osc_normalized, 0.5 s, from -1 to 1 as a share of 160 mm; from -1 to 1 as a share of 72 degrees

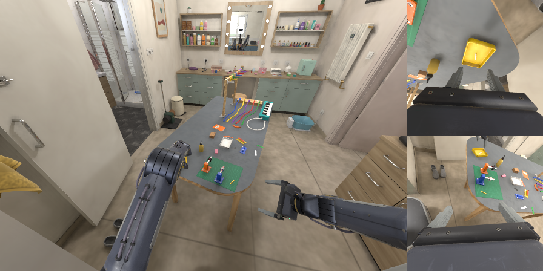R 406 -256 182, 58 52 -62, 81 -41 42, 110. L 738 151 92, 58 17 -79, -29 96 -1, 56. Camera 61 0 742, 81 1 -59, 1 -100 0

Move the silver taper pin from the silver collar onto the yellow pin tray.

[0.000, 0.001, 0.000, 0.000, 0.000, 0.000, -1.00, -0.110, -0.030, 0.219, 0.000, 0.000, 0.000, -0.10]
